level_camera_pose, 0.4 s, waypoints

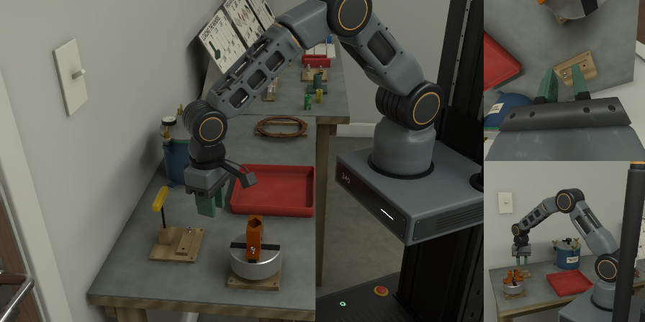R -85 565 835, 0 100 0, -44 0 -90, 26. Base. Camera 679, -2 48 87, 100 4 0
R479641459500600500456500410026 B500500500

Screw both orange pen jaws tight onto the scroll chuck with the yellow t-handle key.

R469656468500600500487500401026
